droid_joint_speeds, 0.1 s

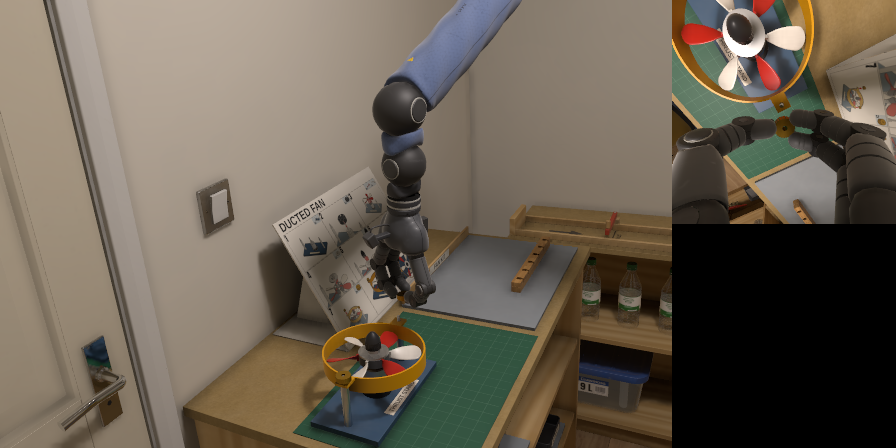R joints 98 32 -125 104 -59 -6 -164, 740 -193 142, 7 -3 -100, 81 -59 8, 14, tips 0 -21 158, 15 16 160, -15 16 160. Torso joints 939. Base. Camera 359 820 705, 42 -84 -35, -91 -41 -10

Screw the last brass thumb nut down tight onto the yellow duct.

[-0.06, -0.01, -0.01, -0.03, 0.03, -0.04, -0.02, 1.00, 0.000, 0.000, 0.000, 0.000, 0.000, 0.000, 0.000, 0.000, 0.000, 0.001, 0.000, 0.000, 0.00]
